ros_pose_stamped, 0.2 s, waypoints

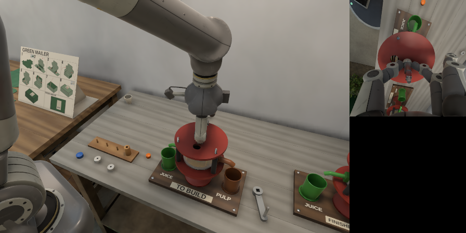R 505 -160 230, 5 3 -100, 87 49 5, 19, tips 0 -23 176, 30 102 174, 0 19 178, -30 99 175. Base. Camera 98 -404 658, 60 51 -61, 63 -77 -3
pose: {position: {x: 0.5051, y: -0.1598, z: 0.2300}, orientation: {x: 0.502, y: 0.864, z: 0.023, w: 0.013}}
gripper: {position: 0.0193}
thumb: {thumb_x: 0.0000, thumb_y: -0.0234, thumb_z: 0.1760}
index: {index_x: 0.0303, index_y: 0.1020, index_z: 0.1740}
middle: {middle_x: 0.0000, middle_y: 0.0192, middle_z: 0.1782}
ring: {ring_x: -0.0303, ring_y: 0.0992, ring_z: 0.1750}
base: {forward: 0.0000, left: 0.0000, turn_left: 0.000}

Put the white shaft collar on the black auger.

pose: {position: {x: 0.5051, y: -0.1597, z: 0.2301}, orientation: {x: 0.502, y: 0.864, z: 0.023, w: 0.013}}
gripper: {position: 0.0165}
thumb: {thumb_x: 0.0000, thumb_y: -0.0244, thumb_z: 0.1760}
index: {index_x: 0.0303, index_y: 0.1030, index_z: 0.1740}
middle: {middle_x: 0.0000, middle_y: 0.0182, middle_z: 0.1782}
ring: {ring_x: -0.0303, ring_y: 0.0991, ring_z: 0.1751}
